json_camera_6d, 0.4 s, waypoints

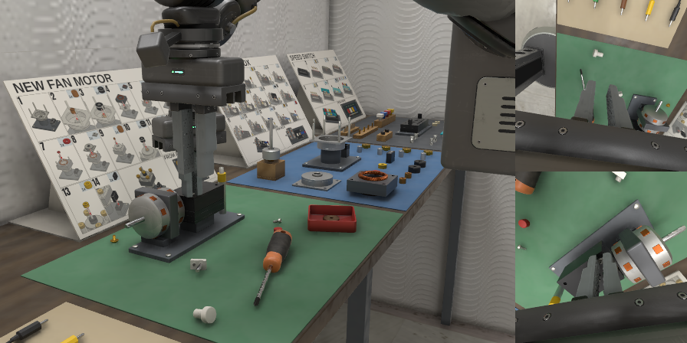R -109 27 861, 1 96 27, -81 16 -57, 8. L -72 -9 601, 1 96 26, -85 -13 51, 18. Base. Camera 345, -1 -96 -26
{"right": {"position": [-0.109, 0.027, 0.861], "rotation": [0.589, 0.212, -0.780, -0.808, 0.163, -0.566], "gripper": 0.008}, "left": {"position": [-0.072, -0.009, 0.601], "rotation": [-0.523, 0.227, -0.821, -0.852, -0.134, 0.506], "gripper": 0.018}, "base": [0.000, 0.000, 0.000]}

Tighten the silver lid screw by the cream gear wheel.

{"right": {"position": [-0.109, 0.028, 0.861], "rotation": [-0.081, 0.268, -0.960, -0.997, -0.011, 0.081], "gripper": 0.000}, "left": {"position": [-0.071, -0.009, 0.601], "rotation": [-0.523, 0.227, -0.821, -0.852, -0.133, 0.506], "gripper": 0.018}, "base": [0.000, 0.000, 0.000]}
